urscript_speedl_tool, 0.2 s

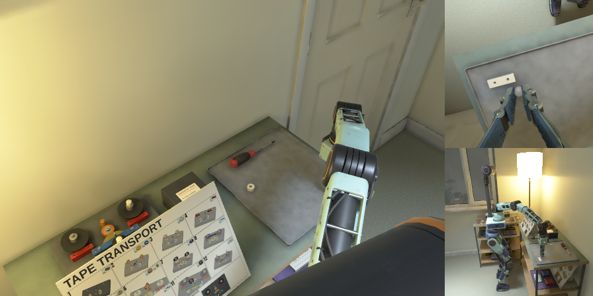R 340 1014 890, 0 100 1, -78 1 -63, 15. Base. Camera 1056, 0 70 72, 100 0 0

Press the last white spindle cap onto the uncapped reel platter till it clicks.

speedl(in_tool([-0.084, 0.147, -0.073, 0.00, 0.00, 0.00]), a=5)
rq_move(240)
set_base([0.000, 0.000, 0.00])
